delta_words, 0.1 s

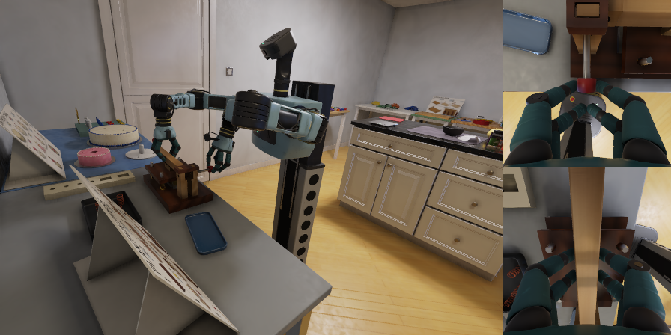R -336 369 955, 2 100 0, 78 -1 63, 23, tips 19 -20 130, 19 20 131, -19 19 130, -19 -20 131. L -119 376 874, -26 94 -21, -62 0 78, 20, tips 19 17 131, 19 -19 131, -19 -8 127, -19 8 127. Base. Camera 494, 3 38 92, 100 -7 0

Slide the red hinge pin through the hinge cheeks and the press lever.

R up 1 near 1 tipaway 0 close 15t500519492i500467483m500468481r500531485 L right 3 away 2 tipaway 0 close 15t500493498i500512496 B500500500
